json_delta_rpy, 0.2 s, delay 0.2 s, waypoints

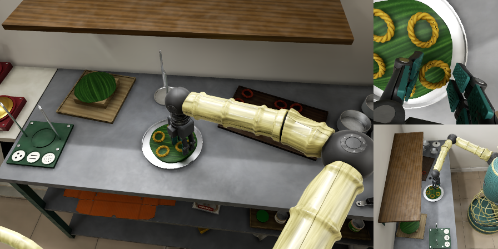R 718 -67 64, 0 -1 -100, -67 -74 0, 50. Base. Camera 106 -189 958, 61 10 -78, 12 -99 -4

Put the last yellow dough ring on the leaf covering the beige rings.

{"arm": {"position": {"x": -1.7, "y": 4.5, "z": -0.5}, "rotation": {"roll": 0.2, "pitch": 0.0, "yaw": -0.2}, "grip": 0.44}, "base": {"forward": 0.0, "left": 0.0, "turn_left": -0.1}}
